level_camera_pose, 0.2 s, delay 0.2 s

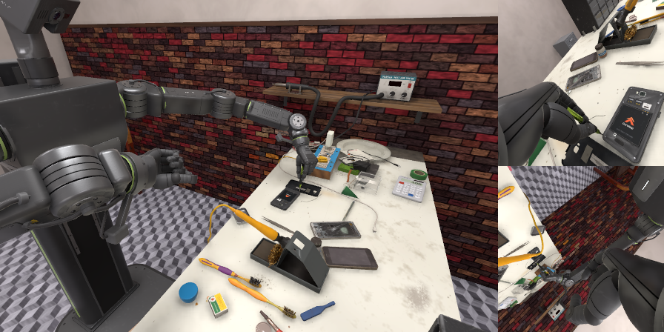R -103 242 405, 89 24 40, -46 29 84, 16, tips 14 20 91, 14 59 92, 5 37 62, -8 34 56, -18 33 50. L 198 480 794, -9 99 -12, -46 7 89, 0, tips 16 -29 104, 14 -45 106, 5 -38 53, -8 -34 48, -17 -32 45. Camera 558, 0 48 88, 100 0 0
R474560351589524540454529584016t500500500i500500500m500500500r500500500l500500500 L549620448491599488454507589000t500500500i500500500m500500500r500500500l500500500

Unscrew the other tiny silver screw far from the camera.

R474560351588524540454529584015t500499500i501500500m500499500l501500500 L549620449496599485426507567000t500480492i504521490l500499500
